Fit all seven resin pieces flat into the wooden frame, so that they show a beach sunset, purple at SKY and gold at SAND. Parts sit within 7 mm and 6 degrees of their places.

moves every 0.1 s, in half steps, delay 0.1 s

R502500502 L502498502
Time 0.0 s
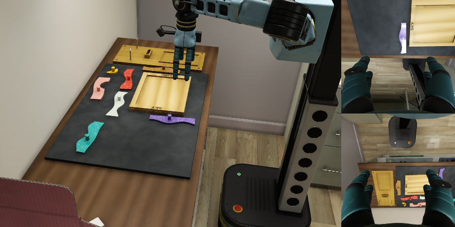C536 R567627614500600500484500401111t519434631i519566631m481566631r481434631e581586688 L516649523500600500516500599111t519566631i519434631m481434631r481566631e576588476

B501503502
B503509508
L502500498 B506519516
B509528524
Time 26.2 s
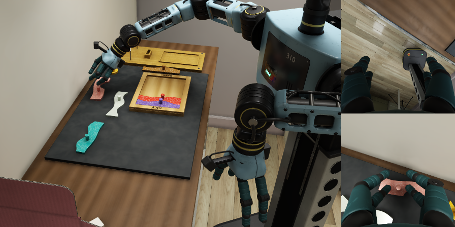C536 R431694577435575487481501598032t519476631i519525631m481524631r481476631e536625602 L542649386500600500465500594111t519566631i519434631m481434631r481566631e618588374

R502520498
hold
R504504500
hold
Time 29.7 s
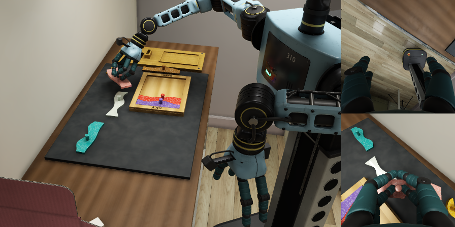C536 R461687573455576453428500569000t519492631i519505631m481513631r481488631e559619613 L542648386500600500465500594111t519566631i519434631m481434631r481566631e618588374

R677496476496392498500
R668498480498396498500
R654502483498404498500
R624510487498422498500
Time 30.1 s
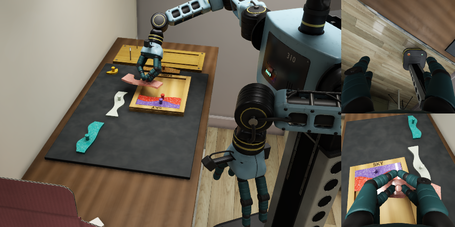C536 R489687569487576436402500520000t519492631i519505631m481513631r481488631e568619614 L542648386500600500465500594111t519566631i519434631m481434631r481566631e618588374

R592520490500444498500
R556530495500466498500
R530536497500482498500
R514530498
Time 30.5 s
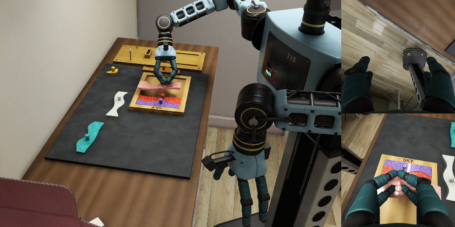C536 R503690568507575435400501490000t519492631i519505631m481513631r481488631e568618614 L542648386500600500465500594111t519566631i519434631m481434631r481566631e618588374

R506520500
R504510500
hold
Rt500502499
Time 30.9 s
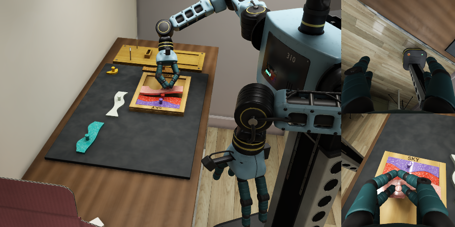C536 R504694567509575435401501488000t519492631i519505631m481513631r481488631e567619614 L542648386500600500465500594111t519566631i519434631m481434631r481566631e618588374

hold
hold
R502500500498506504500
R502504500498512506500
R504508502498514506500
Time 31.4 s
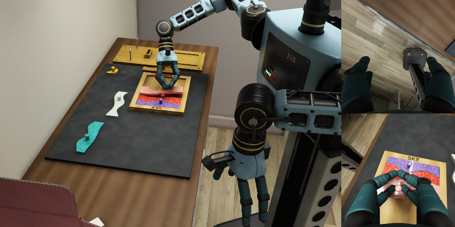C536 R504694567507575434400500490000t519492631i519505631m481513631r481488631e568619614 L542649386500600500465500594111t519566631i519434631m481434631r481566631e618588374

R504510500i500497498
R502512500
R500512500
R498512500
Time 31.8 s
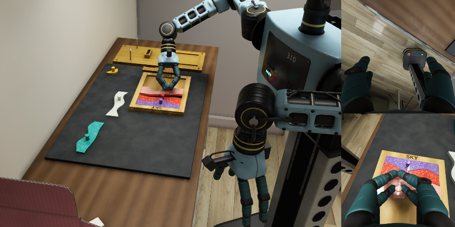C536 R504696567503575433400499495000t519492630i519505630m481513631r481488631e569619614 L542648386500600500465500594111t519566631i519434631m481434631r481566631e618588374

R498510500500500502500
R500510500500500504500
R502508500502500508500
R504508498502500508500
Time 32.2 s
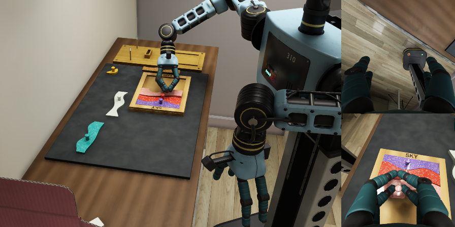C536 R503698568502575433400497495000t519492630i519505630m481513631r481488631e568619614 L542648386500600500465500594111t519566631i519434631m481434631r481566631e618588374

R506506496502500508500
R506504496
R504502498500500504500
hold
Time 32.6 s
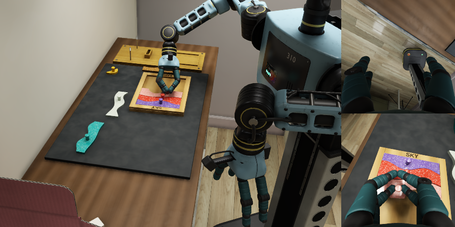C536 R504699567499575434400494494000t519492630i519505630m481512631r481488631e569619614 L542648386500600500465500594111t519566631i519434631m481434631r481566631e618588374

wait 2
Rt500501499
Rt500497500i500502500m500498499r500501499
R502496498t500488501i500513501m500506500r500494500
R502496500t500483501i500520501m500511500r500489500
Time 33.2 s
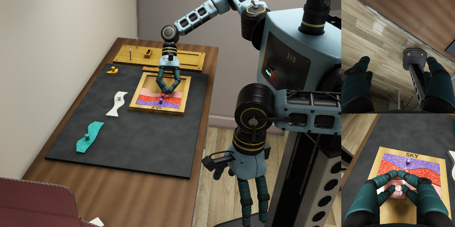C536 R504699567499575434400493494000t519490630i519506630m481513631r481487631e570619614 L542648386500600500465500594111t519566631i519434631m481434631r481566631e618588374

R498494502502498500500m500512500r500488501
R492490508506494500500m500508500r500492501
R476484521514486500500t500498500
R455480537522478502500i500501500m500501500r500499500
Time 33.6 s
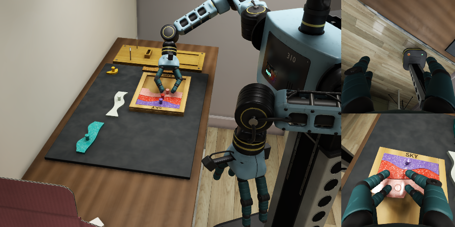C536 R503698568500576435400493493033t519475631i519524631m481524631r481476631e568619614 L542648386500600500465500594111t519566631i519434631m481434631r481566631e618588374

R431480557534466505500
R411484570544456507500t500501500
R398486578552448511500
R390486584556446517500
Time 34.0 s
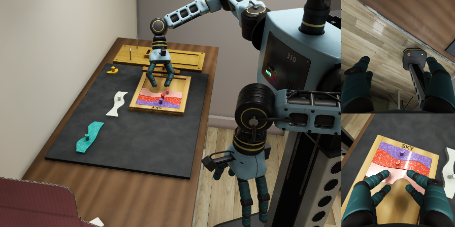C536 R492696577509586450404494473033t519475631i519525631m481524631r481476631e556620612 L542648386500600500465500594111t519566631i519434631m481434631r481566631e618588374

R388486584556444523500
R388486584553444527500
R392486584551444531500
R392486584549444535500
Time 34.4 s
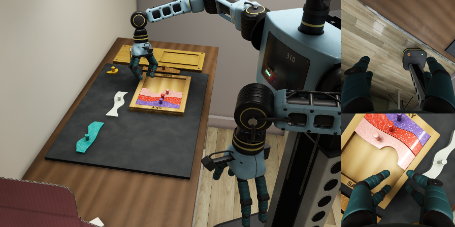C536 R475694591509597479417495444033t519476631i519525631m481524631r481476631e543622607 L542649386500600500465500594111t519566631i519434631m481434631r481566631e618588374

R394486584547444539500
R396488584545442543500
R398488584541442545500
R402490582537444547500
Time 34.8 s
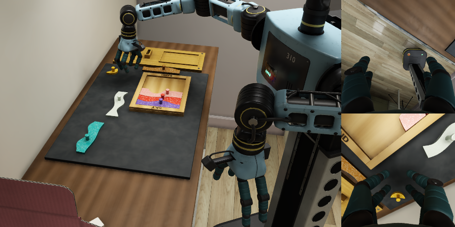C536 R458693604491600503438497421033t519476631i519525631m481524631r481476631e538623603 L542649386500600500465500594111t519566631i519434631m481434631r481566631e618588374

R412490576531448547500
R425494566527454543500
R445502551519466534500
R463514535513476524500
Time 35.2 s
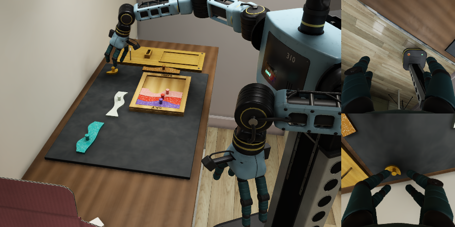C536 R443692616467594512463499407033t519476631i519525631m481524631r481476631e536624603 L542648386500600500465500594111t519566631i519434631m481434631r481566631e618588374

R480524520
R492530510e488504494
R498526504e490502492
R500518500
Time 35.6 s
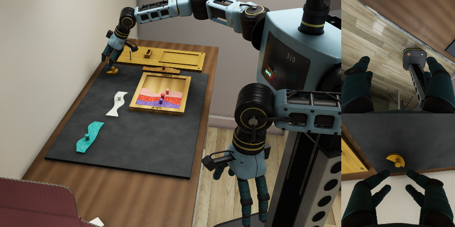C536 R439696619459590513470500405033t519476631i519525631m481524631r481476631e535625602 L542649386500600500465500594111t519566631i519434631m481434631r481566631e618589374

R502510500500500502500
hold
R504500500
hold
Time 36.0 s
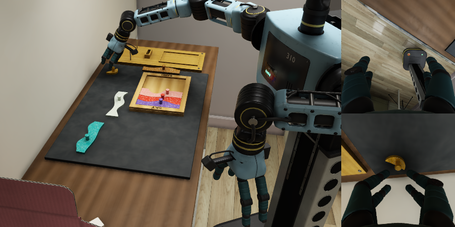C536 R439698619458590513470500405033t519476631i519525631m481524631r481476631e535625601 L542648386500600500465500594111t519566631i519434631m481434631r481566631e618588374

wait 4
R502496498
hold
hold
hold
R504508498t500505500i500494500m500494500r500506500
R504520498
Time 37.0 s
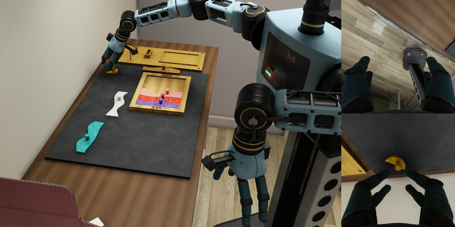C536 R439697619458590513470500405032t519476631i519525631m481524631r481476631e535625601 L542648386500600500465500594111t519566631i519434631m481434631r481566631e618588374

R502528498t500505500i500494500m500494500r500506500
R502530498t500505500i500494500m500494500r500506500
R502522498t500505500i500494500m500494500r500506500
R502514498t500505500i500494500m500494500r500506500
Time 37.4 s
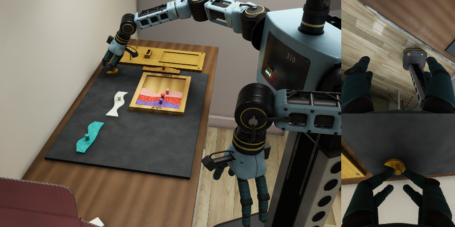C536 R439702619458590513470500405018t519483631i519517631m481517631r481483631e534626600 L542648386500600500465500594111t519566631i519434631m481434631r481566631e618588374

Rt500505500i500494500m500494500r500506500
Rt500505500i500494500m500494500r500506500
Rt500501500i500499500m500494500r500506500
Rm500494499r500506499
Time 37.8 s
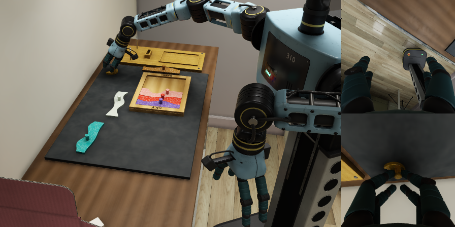C536 R439703619458590513470500405009t519487632i519513632m481510631r481490631e533626600 L542648386500600500465500594111t519566631i519434631m481434631r481566631e618588374

R502500500t500503499i500496498m500498499r500502499
Rt500508497i500488495m500493496r500507496
Rt500512495i500482492m500487493r500513493
Rt500513494i500479490m500484491r500516491
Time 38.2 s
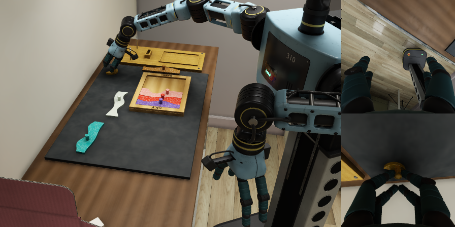C536 R439703619458590513470500405008t519488631i519512631m481506630r481494630e533627600 L542648386500600500465500594111t519566631i519434631m481434631r481566631e618588374

R504492500i500480491m500485492r500515492
R504486500
R504466498
R506448496
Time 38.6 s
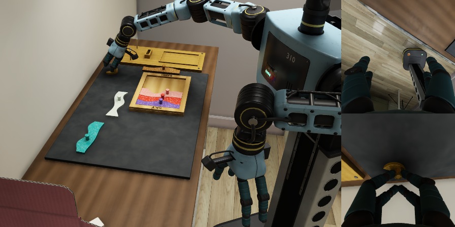C536 R439702619458590513470500405006t519489631i519512631m481506630r481495630e534626601 L542648386500600500465500594111t519566631i519434631m481434631r481566631e618588374

R516428486500506500500
R535422473500516500500
R563432447500532500500
R592448422500546502500
